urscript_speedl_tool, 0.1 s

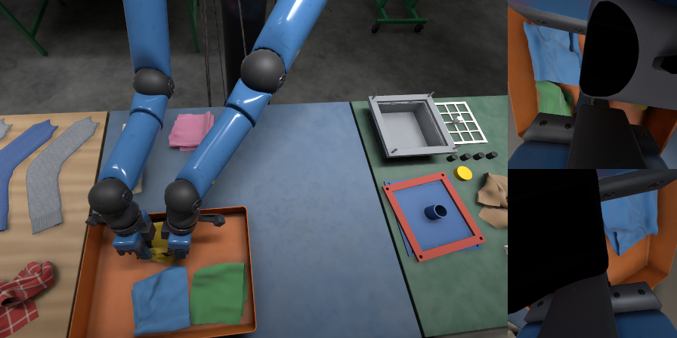R -251 667 29, 7 90 -44, 4 -44 -90, 8. L -161 668 33, -18 88 -44, -4 44 90, 10. Base. Camera 704, 5 92 39, 100 -6 0

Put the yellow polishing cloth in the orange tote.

speedl(in_tool([0.002, 0.020, 0.009, 0.00, 0.00, 0.00]), a=5) # right
rq_move(193) # right
speedl(in_tool([-0.004, -0.014, 0.002, 0.03, -0.07, 0.04]), a=5) # left
rq_move(186) # left
set_base([0.000, 0.000, 0.00])
